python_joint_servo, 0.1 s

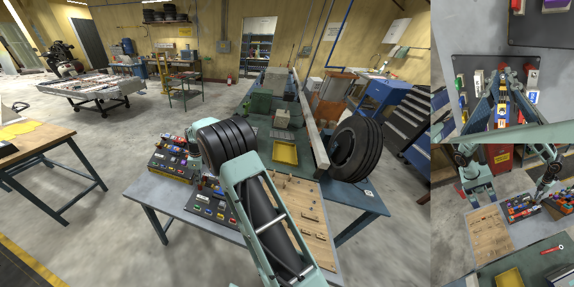R joints -54 48 -11 77 10 56 -66, 436 439 85, 0 0 -100, 96 29 0, 12. Torso joints 400. Base. Camera 1 168 691, 75 30 -59, 37 -93 0
arm.servo_j([-0.939, 0.837, -0.187, 1.335, 0.166, 0.984, -1.148])
arm.gripper.move(0.012)
torso.move(0.400)
base.move(0.000, 0.000, 0.000)

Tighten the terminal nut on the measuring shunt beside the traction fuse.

arm.servo_j([-0.993, 0.856, -0.284, 1.322, 0.254, 0.998, -0.725])
arm.gripper.move(0.000)
